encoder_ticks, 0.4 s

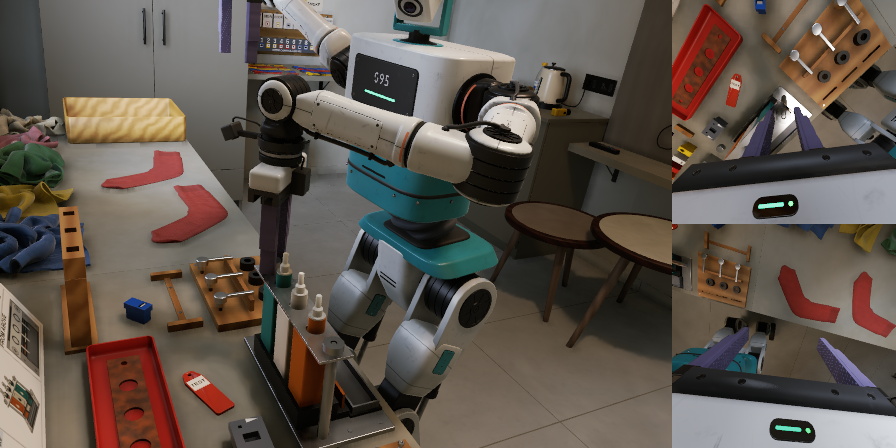R joints 149 57 -108 107 130 -112 53, 330 -283 1194, 0 0 -100, 0 -100 0, 128. L joints 87 42 -82 102 -91 97 -167, 462 185 942, 1 0 -100, -73 -69 0, 37. Torso joints 351. Base. Camera 844 889 1362, -53 -75 -40, -84 53 10
3739,2697,823,3263,3526,777,2647,128,3037,2523,1120,3207,1011,3146,150,37,351,0,0,2048

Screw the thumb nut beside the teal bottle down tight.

3739,2697,823,3263,3526,777,2647,128,3034,2523,1124,3206,1009,3149,350,37,351,0,0,2048
